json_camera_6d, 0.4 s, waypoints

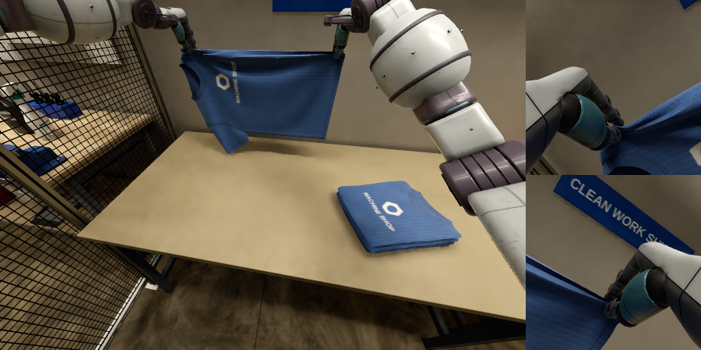R 277 -460 646, 10 23 97, 14 -97 21, 0, tips 22 45 153, 29 65 156, 7 63 155. L -299 -532 722, 10 23 97, -14 97 -21, 0, tips 20 -46 154, 32 -64 155, 5 -63 154. Base. Head 10 42. Camera 602, 0 -74 -67
{"right": {"position": [0.277, -0.460, 0.646], "rotation": [-0.986, -0.110, 0.124, 0.135, -0.968, 0.213], "gripper": 0.000, "thumb": [0.022, 0.045, 0.153], "index": [0.029, 0.065, 0.156], "middle": [0.007, 0.063, 0.155]}, "left": {"position": [-0.299, -0.532, 0.722], "rotation": [0.984, 0.117, -0.131, -0.144, 0.966, -0.215], "gripper": 0.000, "thumb": [0.020, -0.046, 0.154], "index": [0.032, -0.064, 0.155], "middle": [0.005, -0.063, 0.154]}, "base": [0.000, 0.000, 0.000], "head": [0.176, 0.733]}

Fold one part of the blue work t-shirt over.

{"right": {"position": [0.277, -0.459, 0.646], "rotation": [-0.986, -0.110, 0.124, 0.135, -0.968, 0.212], "gripper": 0.001, "thumb": [0.026, 0.080, 0.139], "index": [0.029, 0.039, 0.143], "middle": [0.007, 0.053, 0.149]}, "left": {"position": [-0.299, -0.532, 0.722], "rotation": [0.984, 0.117, -0.131, -0.144, 0.966, -0.214], "gripper": 0.000, "thumb": [0.025, -0.081, 0.139], "index": [0.028, -0.039, 0.144], "middle": [0.006, -0.053, 0.149]}, "base": [0.000, 0.000, 0.000], "head": [0.176, 0.732]}
